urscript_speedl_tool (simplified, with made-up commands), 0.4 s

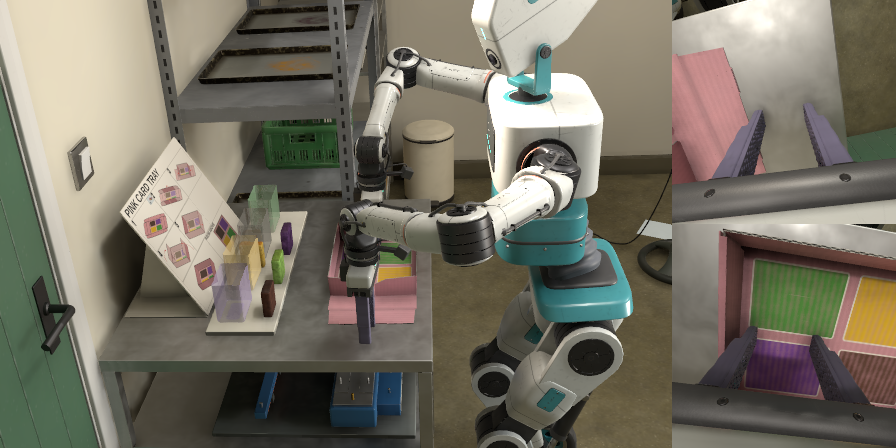R 26 989 1759, 0 100 0, -9 0 -100, 68. L -6 982 1406, 0 100 -1, -18 -1 -98, 50. Base. Camera 1003, -3 46 89, 100 7 0

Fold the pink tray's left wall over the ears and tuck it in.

right: speedl(in_tool([0.000, 0.000, 0.000, 0.00, 0.00, 0.00]), a=5)
right: rq_move(119)
left: speedl(in_tool([0.002, -0.037, 0.022, 0.01, -0.02, 0.00]), a=5)
left: rq_move(155)
set_base([0.000, 0.000, 0.000])
